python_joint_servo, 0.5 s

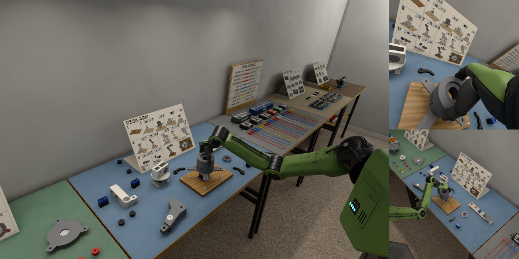R joints 32 36 85 -99 53, 552 -496 144, -1 -2 -100, 38 -92 2, 82, tips 15 -2 124, 24 95 125, 6 95 125, -10 43 55. Torso joints 700. Base. Camera 537 504 826, 7 -88 -46, -99 -11 6
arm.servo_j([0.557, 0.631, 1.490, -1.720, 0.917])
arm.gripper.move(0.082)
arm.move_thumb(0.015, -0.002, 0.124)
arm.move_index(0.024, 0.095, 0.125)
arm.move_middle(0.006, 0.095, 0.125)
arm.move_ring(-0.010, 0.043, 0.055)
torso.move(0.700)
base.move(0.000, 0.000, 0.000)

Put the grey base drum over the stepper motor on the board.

arm.servo_j([0.502, 0.616, 1.447, -1.629, 0.956])
arm.gripper.move(0.067)
arm.move_thumb(0.017, 0.035, 0.122)
arm.move_index(0.022, 0.075, 0.126)
arm.move_middle(0.006, 0.076, 0.123)
